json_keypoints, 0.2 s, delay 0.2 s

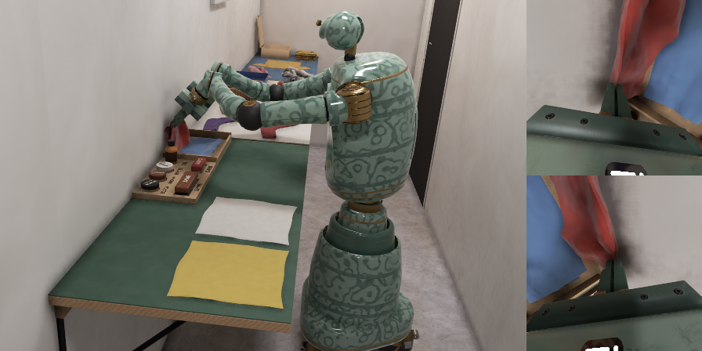R 720 -137 134, 65 1 -76, 76 0 65, 2. L 719 26 130, 64 0 -76, -76 0 -64, 2. Base. Camera 219 1847 674, 8 -93 -36, -99 -11 6
{"right": {"points": [642.0, -139.0, 225.0, 711.6, -137.2, 126.6, 728.5, -137.2, 141.1]}, "left": {"points": [641.2, 25.6, 221.8, 710.0, 25.9, 122.9, 727.0, 25.9, 137.2]}, "base": [0.0, 0.0, 0.000]}

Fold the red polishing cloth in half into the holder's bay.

{"right": {"points": [619.4, -139.2, 214.5, 687.8, -137.3, 115.4, 704.7, -137.3, 129.5]}, "left": {"points": [618.8, 24.5, 212.8, 686.9, 25.0, 113.4, 702.6, 24.9, 126.3]}}
